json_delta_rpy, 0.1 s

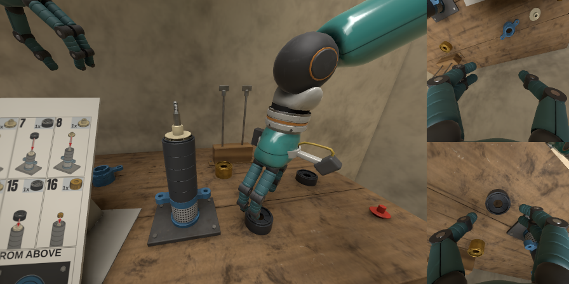R 402 -153 74, 10 7 -99, -57 82 0, 73, tips 0 -46 146, 12 44 146, -12 45 147. L 580 233 332, 35 -16 -93, 38 93 -1, 73, tips 0 46 145, 12 -44 146, -12 -45 146. Base. Head -10 20. Camera 191 -16 278, 92 -16 -35, -17 -99 0

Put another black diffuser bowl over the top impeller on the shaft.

{"right": {"position": {"x": -0.4, "y": -0.8, "z": -10.3}}}
